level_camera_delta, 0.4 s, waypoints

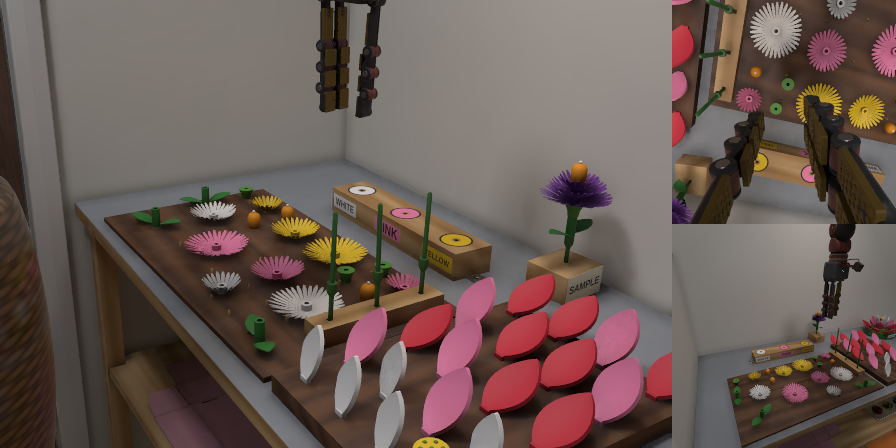R 22 214 966, -2 100 0, -76 -1 66, 36. Camera 489, 1 37 93, 100 -3 0

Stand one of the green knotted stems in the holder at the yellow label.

R621617477500507499496
